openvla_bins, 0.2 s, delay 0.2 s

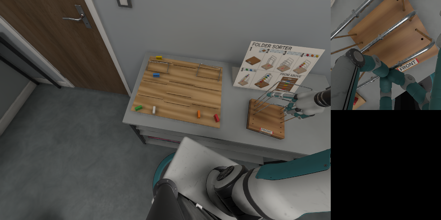R 597 -9 653, 5 20 98, -35 92 -17, 2, tips 0 -7 133, 102 -33 138, 6 8 134, -6 8 134, -102 -33 137. Base. Camera 765, 0 -43 -90

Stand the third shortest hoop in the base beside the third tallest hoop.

128 129 130 128 128 128 0 128 128 128 128 128 128 128 128 128 128 128 128 128 128 128 128 128 128
